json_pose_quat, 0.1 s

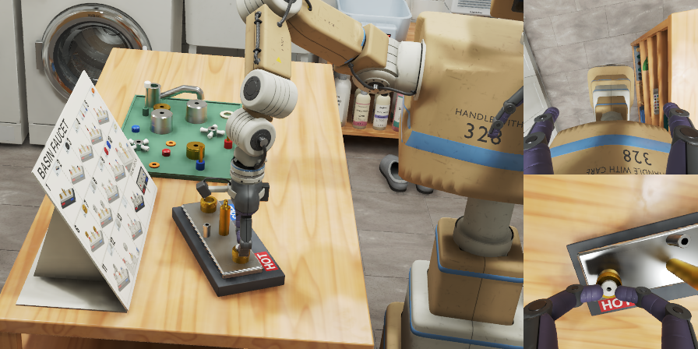R 352 -491 924, 0 0 -100, -97 -24 0, 12, tips 0 -17 130, 0 12 131. L 284 -8 1186, 0 0 -100, 0 -100 0, 126, tips 0 75 146, 0 -74 147. Base. Camera 1666 -344 1810, -87 -8 -48, -13 99 8
{"right": {"position": [0.352, -0.491, 0.924], "rotation": [0.000, 0.786, -0.618, 0.001], "gripper": 0.012, "thumb": [0.000, -0.017, 0.130], "index": [0.000, 0.012, 0.131]}, "left": {"position": [0.284, -0.008, 1.186], "rotation": [0.001, -1.000, 0.000, 0.001], "gripper": 0.126, "thumb": [0.000, 0.075, 0.146], "index": [0.000, -0.074, 0.147]}, "base": [0.000, 0.000, 0.000]}

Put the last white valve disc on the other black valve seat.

{"right": {"position": [0.352, -0.490, 0.924], "gripper": 0.000, "thumb": [0.000, -0.013, 0.128], "index": [0.000, 0.006, 0.128]}, "left": {"rotation": [0.001, -1.000, 0.000, 0.000]}}
